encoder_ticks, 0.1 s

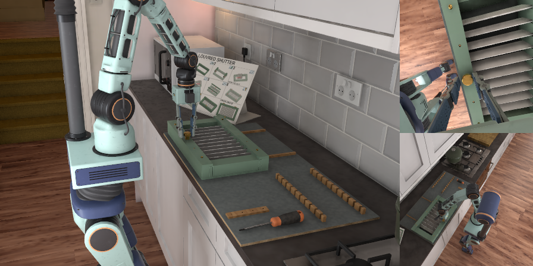R joints -25 10 6 131 -2 38 -60, 328 170 103, 0 0 -100, 100 3 0, 35. Torso joints 423. Base. Camera -135 -1335 712, 30 88 -36, 95 -32 1
1769,2164,2113,3542,2026,2484,1364,35,423,0,0,2048

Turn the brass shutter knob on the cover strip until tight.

1787,2159,2106,3550,2028,2486,1339,35,423,0,0,2048
